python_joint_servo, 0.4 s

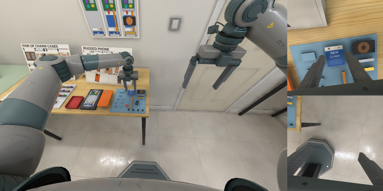R joints 91 46 -59 123 -71 115 -98, 466 -235 1088, 0 0 -100, 0 -100 0, 128. L joints 87 27 -97 86 -92 82 -121, 670 133 840, 0 0 -100, 0 -100 0, 57. Torso joints 659. Base. Camera 134 3 1382, 66 3 -75, 5 -100 0
right.servo_j([1.586, 0.802, -1.038, 2.153, -1.243, 2.008, -1.715])
right.gripper.move(0.128)
left.servo_j([1.520, 0.463, -1.688, 1.493, -1.612, 1.427, -2.104])
left.gripper.move(0.057)
torso.move(0.659)
base.move(0.000, 0.000, 0.000)

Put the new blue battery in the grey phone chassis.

left.servo_j([1.503, 0.462, -1.693, 1.487, -1.626, 1.412, -2.107])
